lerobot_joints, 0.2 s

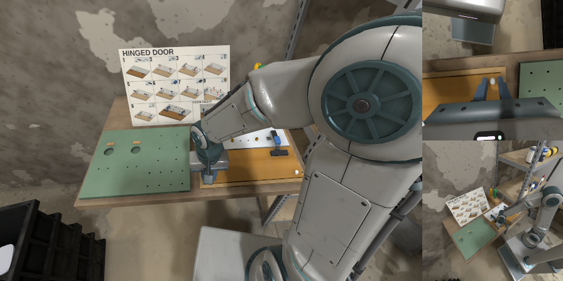R joints -16 9 27 135 -7 36 34, 309 218 18, 0 0 -100, -23 97 0, 22. Torso joints 444. Base. Camera -1 162 587, 63 10 -77, 16 -99 0
{"j1.pos": -15.6, "j2.pos": 9.2, "j3.pos": 27.1, "j4.pos": 135.4, "j5.pos": -6.8, "j6.pos": 36.4, "j7.pos": 34.4, "grip.pos": 20, "t1.pos": 444.5, "forward.pos": 0.0, "left.pos": 0.0, "turn_left.pos": 0.0}

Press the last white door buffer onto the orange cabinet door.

{"j1.pos": -15.3, "j2.pos": 7.8, "j3.pos": 27.5, "j4.pos": 135.1, "j5.pos": -5.6, "j6.pos": 38.0, "j7.pos": 33.4, "grip.pos": 20, "t1.pos": 444.5, "forward.pos": 0.0, "left.pos": 0.0, "turn_left.pos": 0.0}
